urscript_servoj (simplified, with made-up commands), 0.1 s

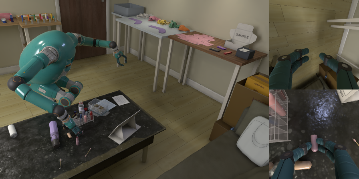R joints -6 79 19 96 99 -43 30, 426 -535 444, 37 23 -90, 72 -68 12, 13, tips 0 -15 145, 12 13 146, -12 17 146. L joints 42 73 3 120 -134 87 74, 560 414 575, 47 19 -86, 67 56 48, 27, tips 0 23 145, 12 -21 146, -12 -21 146. Torso joints 157. Base. Camera 895 -1522 1438, -9 85 -51, 99 14 6
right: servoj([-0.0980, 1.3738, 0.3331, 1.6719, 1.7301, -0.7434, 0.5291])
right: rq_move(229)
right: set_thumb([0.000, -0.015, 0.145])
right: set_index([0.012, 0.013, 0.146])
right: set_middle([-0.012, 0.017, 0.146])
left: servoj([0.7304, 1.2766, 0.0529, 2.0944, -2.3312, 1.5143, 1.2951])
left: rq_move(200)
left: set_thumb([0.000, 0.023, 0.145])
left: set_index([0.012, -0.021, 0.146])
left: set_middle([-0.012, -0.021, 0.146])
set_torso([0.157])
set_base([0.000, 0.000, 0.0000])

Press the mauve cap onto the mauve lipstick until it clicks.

right: servoj([-0.2205, 1.3907, 0.4853, 1.7473, 1.6663, -0.7490, 0.4561])
right: rq_move(255)
right: set_thumb([0.000, -0.009, 0.143])
right: set_index([0.012, 0.010, 0.145])
right: set_middle([-0.012, 0.013, 0.145])
left: rq_move(199)
left: set_thumb([0.000, 0.024, 0.145])
left: set_index([0.012, -0.022, 0.146])
left: set_middle([-0.012, -0.022, 0.146])
